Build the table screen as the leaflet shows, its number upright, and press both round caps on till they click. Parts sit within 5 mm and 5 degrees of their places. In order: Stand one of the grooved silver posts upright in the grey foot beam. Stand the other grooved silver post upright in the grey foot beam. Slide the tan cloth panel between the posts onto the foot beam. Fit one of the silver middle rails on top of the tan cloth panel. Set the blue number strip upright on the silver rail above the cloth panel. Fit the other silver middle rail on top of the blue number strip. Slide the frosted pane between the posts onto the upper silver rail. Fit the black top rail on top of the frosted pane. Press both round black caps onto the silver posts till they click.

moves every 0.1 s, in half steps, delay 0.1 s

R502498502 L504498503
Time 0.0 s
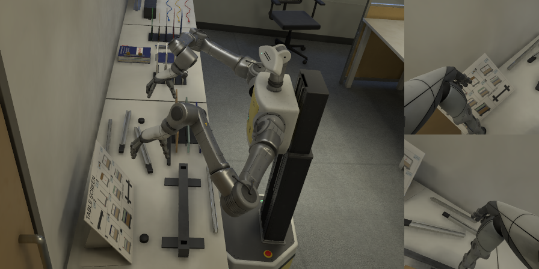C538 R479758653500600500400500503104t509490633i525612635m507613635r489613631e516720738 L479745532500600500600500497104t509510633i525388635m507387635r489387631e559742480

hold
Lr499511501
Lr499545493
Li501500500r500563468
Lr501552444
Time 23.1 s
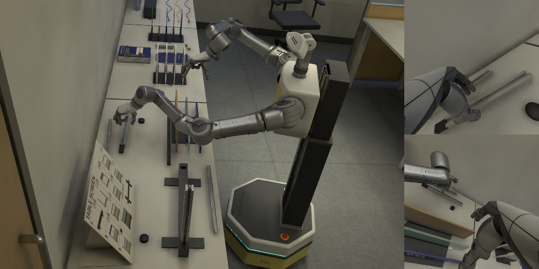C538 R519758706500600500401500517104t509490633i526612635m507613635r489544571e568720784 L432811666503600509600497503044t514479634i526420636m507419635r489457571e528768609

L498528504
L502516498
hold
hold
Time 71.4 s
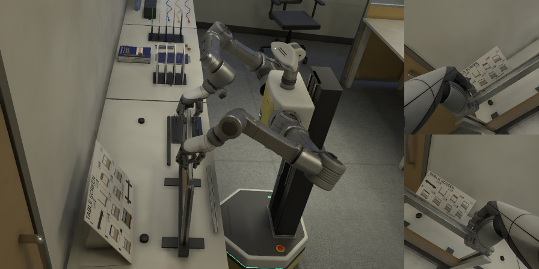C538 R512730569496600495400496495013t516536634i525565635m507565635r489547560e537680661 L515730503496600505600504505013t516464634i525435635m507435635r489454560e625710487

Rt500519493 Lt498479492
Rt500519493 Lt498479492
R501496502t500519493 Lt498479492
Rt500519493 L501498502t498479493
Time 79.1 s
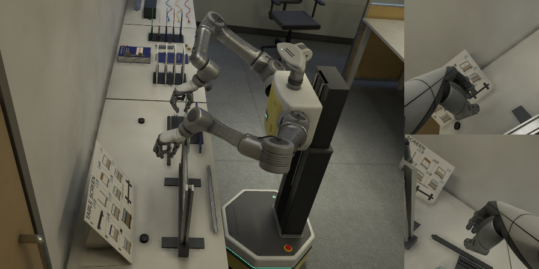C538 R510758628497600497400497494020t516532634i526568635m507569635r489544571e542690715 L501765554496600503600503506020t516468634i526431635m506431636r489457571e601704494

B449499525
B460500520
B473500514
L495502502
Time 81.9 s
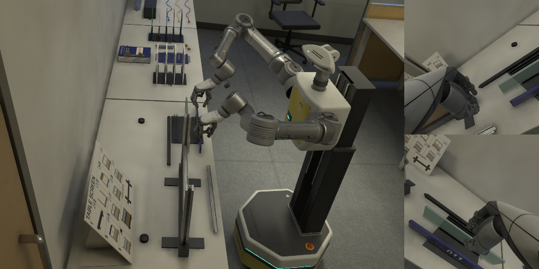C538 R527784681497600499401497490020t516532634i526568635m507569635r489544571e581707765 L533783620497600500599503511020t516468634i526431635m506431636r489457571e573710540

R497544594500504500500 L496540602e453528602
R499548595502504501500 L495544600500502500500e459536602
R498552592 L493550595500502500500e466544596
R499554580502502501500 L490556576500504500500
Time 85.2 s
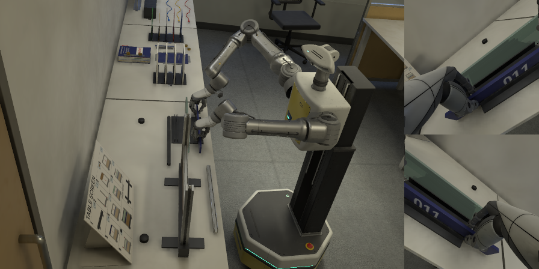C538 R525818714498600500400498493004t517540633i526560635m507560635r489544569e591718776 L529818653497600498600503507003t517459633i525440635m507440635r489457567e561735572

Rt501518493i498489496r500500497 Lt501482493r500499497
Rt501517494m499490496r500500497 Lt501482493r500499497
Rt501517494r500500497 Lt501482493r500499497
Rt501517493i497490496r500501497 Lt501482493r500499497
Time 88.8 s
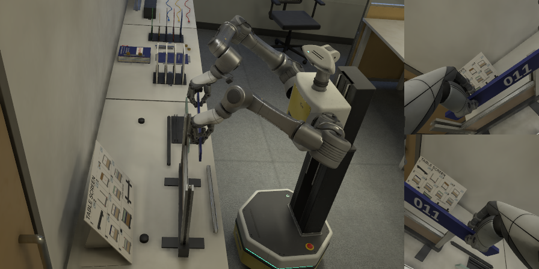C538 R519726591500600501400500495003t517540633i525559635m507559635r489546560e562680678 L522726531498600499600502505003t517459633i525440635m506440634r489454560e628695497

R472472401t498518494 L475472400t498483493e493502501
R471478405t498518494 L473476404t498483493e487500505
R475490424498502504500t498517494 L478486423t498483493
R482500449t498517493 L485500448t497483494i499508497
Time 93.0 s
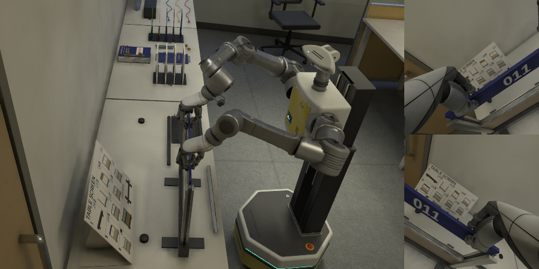C538 R512738568498600501400498495003t517539633i525559635m507559635r489546560e563691653 L515738508498600499600502505003t517459634i526440635m506440634r489454560e628702494

R499580502t497517494 L502580501t495483493
R501588503t497517494 L502586501t495483493
R503588503t497517494 L503588503t495483494
R505580504t497517494 L503580503t495483494
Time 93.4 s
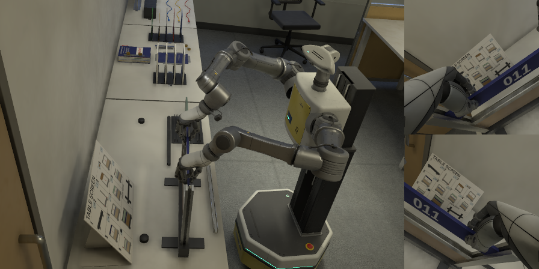C538 R511756567499600501400499495003t517539633i525559635m507559635r489546560e559699654 L515756507498600499600502505003t517459633i526440635m506440634r489454560e629707492

R503562503t496517493 L503562503t495483494
R503542503t496517493 L503544503t495483494
R504530502t496517494 L504530502t495483494m500508497
R503518503t496517494 L503518503t494483493e490502502
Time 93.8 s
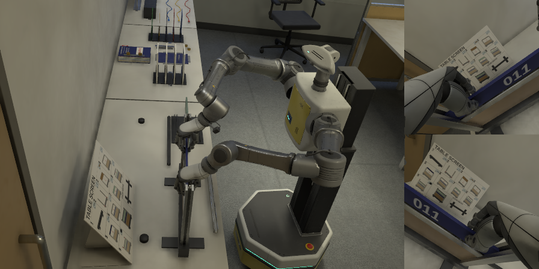C538 R512768567499600501400499495003t517539633i525559635m507559635r489546560e557704654 L515768507498600499600502505003t517459634i526440635m507440634r489454560e629711491

R503508503t496517494 Lt494483493
Rt496517494 Lt494483493
Rt496517494 Lt494483493m499508496
Rt496517494 L502498501t494483493
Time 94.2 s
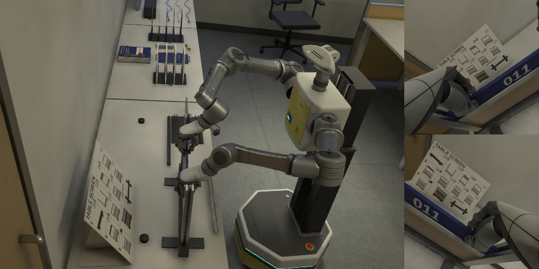C538 R512769568499600501400499495003t517539633i525559635m507559635r489546560e557704654 L515769507498600499600502505003t517460633i526440635m507440635r489454560e629710491

Rt497510497i499495498m499495498 Lt496490497i499505498m499505498
R501498503t500502500i500499500m500499500 L501500503t499498500i500501500m500501500
Rt500499500i500501500m500501500 Lt500501500i500499500m501499500
hold
R503490503t500500499i500501499m500501499 L504490502i500499500m500499500
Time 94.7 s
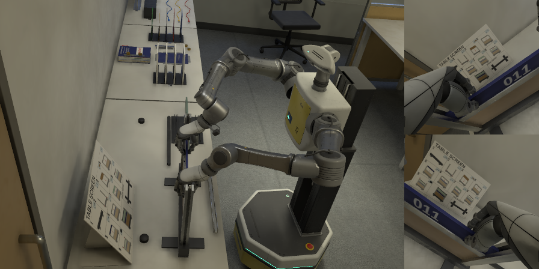C538 R512769568499600501400499495007t516537634i526560635m507560635r489546560e557704654 L515769507498600499600502505006t517462634i526439635m507439635r489454560e629710491

R503468503t500499500i500501500m500501500 L503468503t500501500i500499500m500499500
R503450503t500498500i500502500m500502500 L503450503t500502500i500497500m500497500
R508448506t499495500i500507500m500507500r500499502 L507448503t499506500i500493500m500493500r500501503
R518460508t499491500i500510500m500511500r500499506 L517460505t498509500i500490500m500490500r500502506
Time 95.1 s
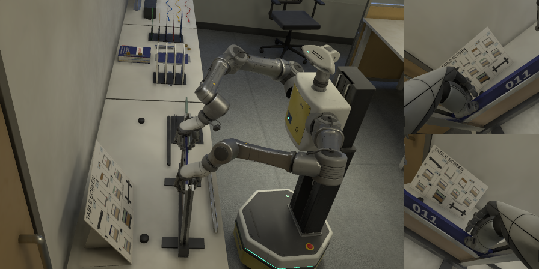C538 R512761568499600501400499495012t516535634i526563635m507563635r489546560e558700654 L515761508498600499600502505013t516464634i526435635m507435635r489454561e630708492

R536478513i500509500r500499506 L537480511501498498500i500492500r500503507
R554500521498500499500t499496501r500499506 L558502518r500502507
R571524528r500499505 L573526527503500499500
R576548536498498499500i500501500m500501500r500499504 L580550536504500500500r500500503
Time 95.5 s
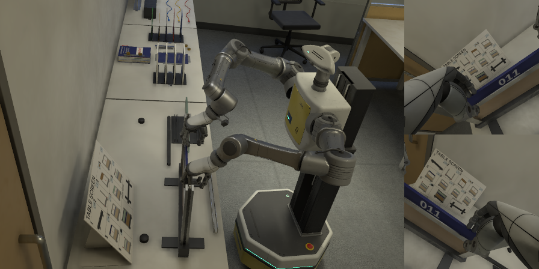C538 R523761571499600500400499494028t515528634i526572635m507572635r489544568e558696659 L526761511498600500600502506028t515471634i526427635m507427635r489457570e639708489

R572568539r500499503 L576568541
R563582540499498497500 L565580542503498499500
R553592540 L554590542
R543598538499500497500 L545596543503500497500e502518494
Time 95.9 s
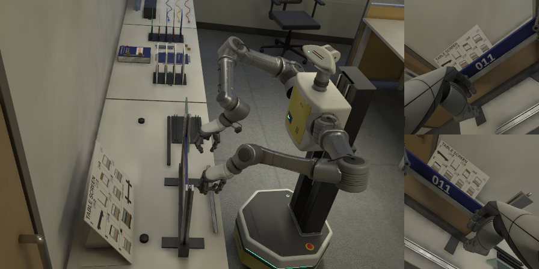C538 R536778579499600498400499493029t515528635i526573635m507573635r489543571e555698664 L540778519498600502600502507028t515472634i526427635m507427635r489457571e648712487

R536602533 L536598539
R527602529 L526598535503500499500
R520606526498500499500 L520604530
R513602521 L513602525502500501500
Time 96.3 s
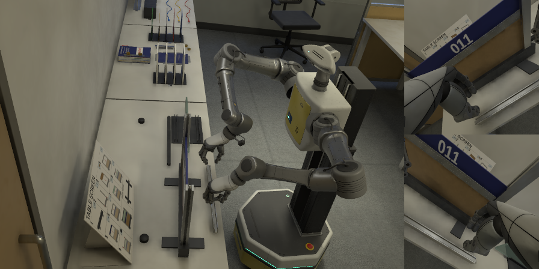C538 R542801585500600497400500493029t515528635i526573635m507573635r489543571e551708663 L546800527500600503600500507028t515472634i526427635m507427635r489457571e645719486

R507588514 L508588517502500501500
R503564508500498500500 L505566509
R505536504 L503538503
R503514503500500500500 L503516503
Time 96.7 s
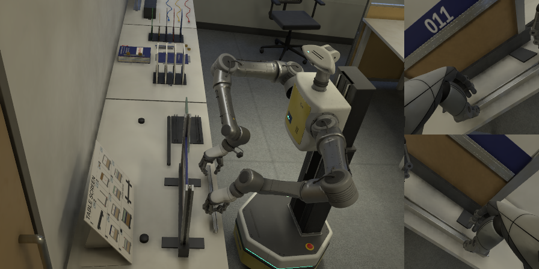C538 R543816587500600497400500492029t515528635i526573635m507573635r489543571e550718661 L547816529499600504600500507028t515472634i526427635m507427635r489457571e641727485

hold
hold
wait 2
L500498500
R500498500
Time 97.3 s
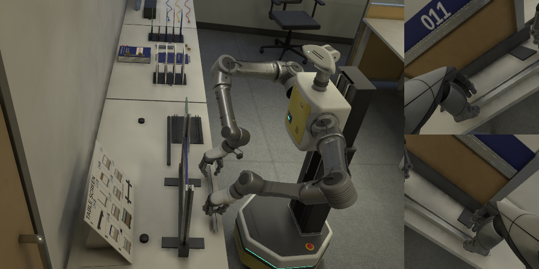C538 R543816587501600497400500492029t515528635i526573635m507573635r489543571e550718661 L547817529499600504600500507028t515472634i526427635m507427635r489457571e640727485

hold
L502496501
hold
hold
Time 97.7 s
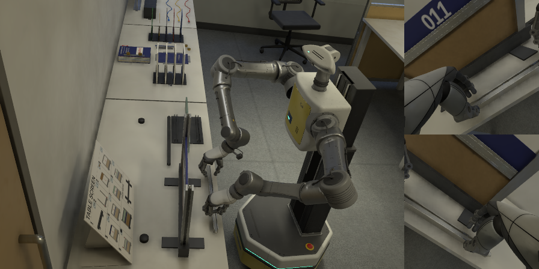C538 R543816587501600497400500492029t515528635i526573635m507573635r489543571e550718661 L547816529499600504600500507028t515472634i526427635m507427635r489457571e641727485

R501514503 L500512504
R500528504t501503499m500499500 L500526504t500499500i500501500m500501500e481514503
R500532504t501507499i500496500m500495500 L498532504t501496500i500505500m500504500
R501528503t502510500i500493501m500492501 L501528503t501493500i500508500m500508500
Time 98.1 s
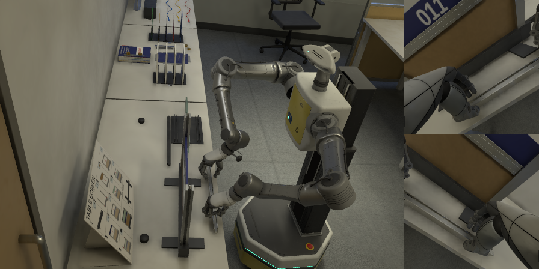C538 R543821587501600497400500492024t515531634i526572635m507571635r489543571e550722660 L547821529499600504600500507025t515470634i526429635m507429635r489457571e638729485

R501518503t501509500i500490500m500490500 L504516502500498500500t502490500i500510500m500510500
Rt500500501i500495500m500495500 L504506502i500505500m499504500
Rt500503499m500498499 L501500503t500499499i499502499
Rt501513495i499496498m499495497r500500498 Lt501491497i499505498m499504498r500499498
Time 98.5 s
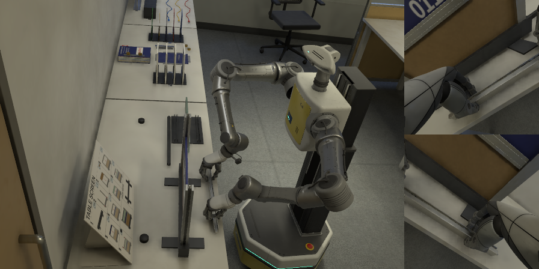C538 R543824587500600497400500492015t516534635i526566636m507565636r489543571e549723659 L547823529499600504600500508015t516466635i526435636m507434636r489457571e638731485

R502500501t502521492i498492497m499492496r500500497 Lt501483494i498509497m500508496r500500497
Rt502523492i498490497m499490496r500500497 Lt502480493i498509497m500509496r500500497
Rt502521493r500500497 Lt502479493i498510496m500509496r500500497
Rt502521493m500490496r500500497 Lt501480493r500500497
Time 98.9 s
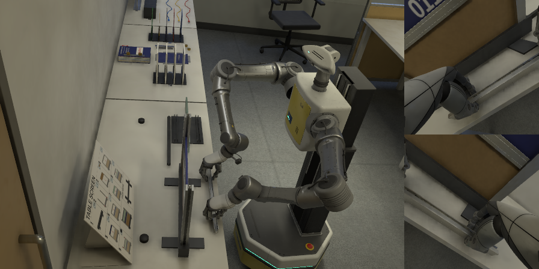C538 R543824587500600497400500492013t516537634i525565636m506566635r489543568e549723659 L547824529499600504600500508013t516465634i525436635m507435635r489456567e638731485

Rt502521492r500500497 Lt501480493r500499497
Rt502521492r500501497 Lt501480493r500499497
Rt502521492r500501497 Lt501480493r500499497
Rt502521492r500501497 Lt501481493r500499497
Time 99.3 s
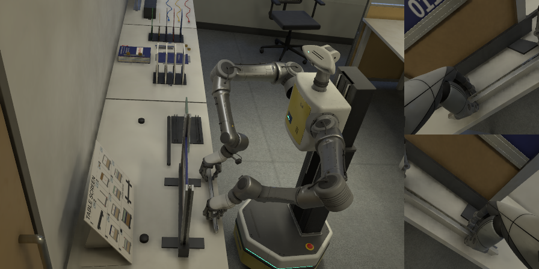C538 R543824587500600497400500492013t516537634i526565636m507565635r489544564e549723659 L547824529499600504600500508013t516464634i525436635m507435635r489455563e638731485

Rt502521492r500501497 Lt501481493
Rt502521492 Lt501481493r500499498
Rt502520492r500501499 Lt501481493r500499499
Rt502520492r500501499 Lt501481494r500499499
Rt502520493 Lt501481494
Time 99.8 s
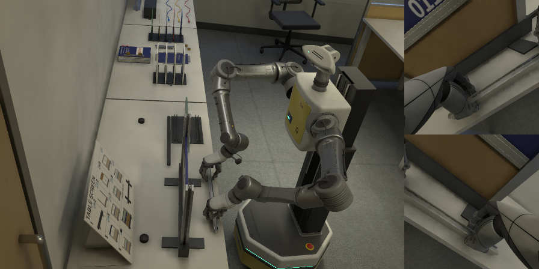C538 R543824587500600497400500492013t516537634i526565636m507565635r489546561e549723659 L547824529499600504600500508013t516464633i525436635m507435635r489454560e638731485

Rt502520493 L503500503t501481493
Rt502521493 Lt501480493i499510497
R502488501t502521493 L501488503t501481493
R502470501t502521493 L501470503t501481493
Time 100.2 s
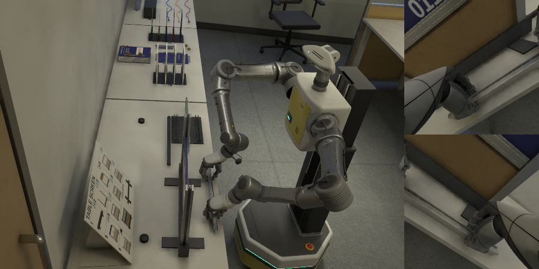C538 R543823587500600497400500492013t516536634i525565636m507565635r489546560e550723659 L547823529499600504600500508013t516464633i526435635m507435635r489453560e638731485

R502448501t501521493 L501448503t501481494
R502428501t501521492 L502428501t501481494
R502408496t501521492 L501408498t501481493
R499394491t501521492 L500394494t501481493
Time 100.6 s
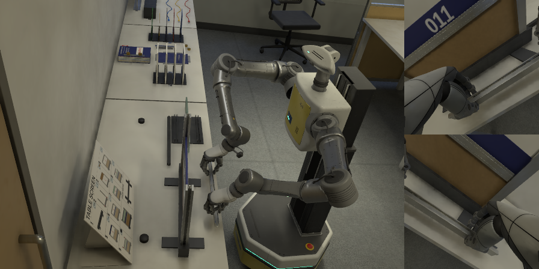C538 R543809587500600497400500492013t516537634i526565636m507565635r489546560e550713662 L547809528499600504600500508013t516464634i526436635m507435635r489453560e643723485

R497386488t501521492 L498386488t501481493
R495384485500502500500t501520492 L495384487t501481493
R493386482t501520492 L490384483t500481493e520458509
R487386479t501520493 L487386479498502499500t500481494m499510496e513460510
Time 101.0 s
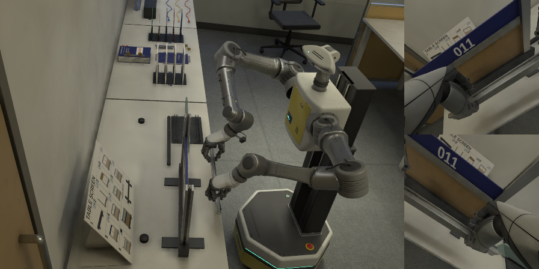C538 R542785583500600497400500493013t516536634i525565636m507565635r489546560e554700665 L546785525499600504600500508013t516464633i526436635m507435635r489453560e650713486

R483386478t501520493 L483386478t500481494
R481388477t501520493 L481388479t500481494
R476390475t501521493 L475388476t500481494
R472394473t501521493 L470392474t500480493
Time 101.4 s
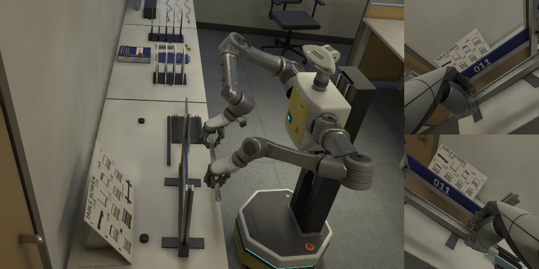C538 R537761578500600498400500493013t516536634i525565636m507565635r489546560e558691666 L541762519500600504600500507013t516465634i526436635m507436635r489453560e651707488

R466398473497502501500t501521493 L462396473500502500500t500480493
R457402473t501521492 L453396473t500480493
R449406472t501521492 L446402473t500480493
R440410472t501521492 L439408474t500480493e434472522
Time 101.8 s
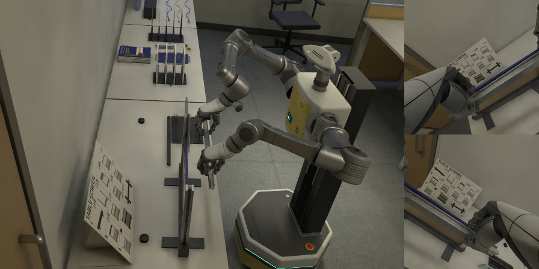C538 R527740571500600497400500494013t516536634i525565636m507565635r489546560e562686662 L531740513500600504600500506013t516465634i526436635m507436635r489453560e642703491

R437422474t501520493 L434420476t500480493
R436438477499502502500t501520493 L431432479499502502500t500480493
R446464484t501520493 L442460484t500480493
R467494490t501520493 L463492491t500480493m499509496
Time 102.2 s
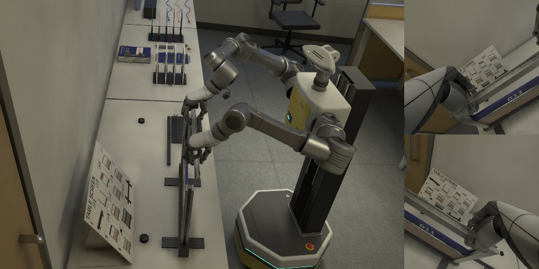C538 R514727566501600497400501495013t516536634i525565636m507565635r489546560e566688652 L517727508500600505600500505013t516464634i526436635m507436635r489453560e628698496

R486512496t501520493 L483510499t500480493
R499516502t501520493 L497514503t500480493
R503514503t501520493 L501512503t500480493
Rt501520493 Lt500480493
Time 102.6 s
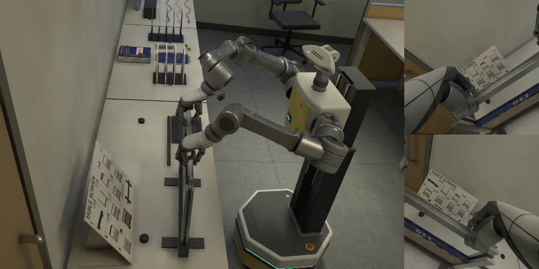C538 R512730565500600497400500495013t516536634i525565636m507565635r489546560e565689652 L515730507500600504600500505013t516464634i526436635m507436635r489453560e627699496

Rt501520493 Lt500480493
R504500502t501520493 Lt500480493
Rt501520493 Lt500480493
R505500504t501520493 L502500505t500480493
